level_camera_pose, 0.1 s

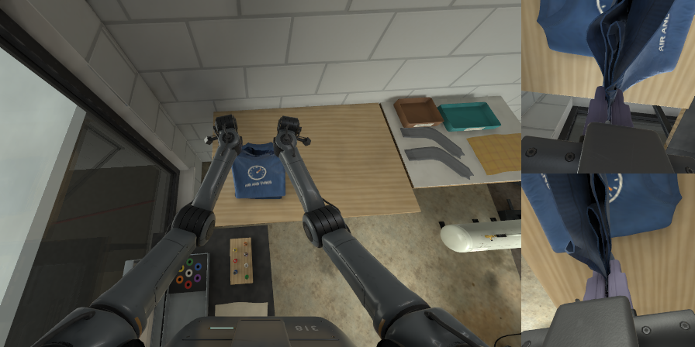R 99 746 395, 0 100 2, 0 -2 100, 7. L -122 746 400, 0 100 2, 0 2 -100, 8. Base. Head 0 69. Camera 1011, 0 93 36, 100 0 0
R525686349500600502500498600007 L469686350500600502500502400008 B500500500 E500500

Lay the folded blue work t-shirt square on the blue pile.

R524686350500600501500499600005 L469686351500600502499502400007
